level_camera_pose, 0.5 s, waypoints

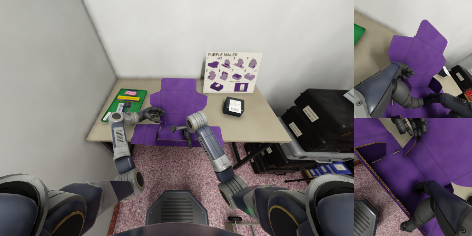R 60 623 328, 9 95 -31, -23 32 92, 96, tips 16 -9 123, 21 106 124, 4 107 125, -13 106 122, -28 103 103. L -93 544 435, 94 32 -14, -9 -18 -98, 70, tips 15 -4 124, 21 -89 126, 4 -90 126, -11 -90 121, -27 -90 109. Base. Head 0 52. Camera 1459, 0 79 62, 100 0 0
R515656332509595469477532592096t500500500i500500500m500500500r500500500l500500500 L477636359594532486491482402070t500500500i500500500m500500500r500500500l500500500 B500500500 E500500

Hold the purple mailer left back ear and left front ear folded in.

R515659330509593463477538590096t500502501i500500501m500501501r500499500l500501500 L475640348599514492491507401069r496504500l500498500
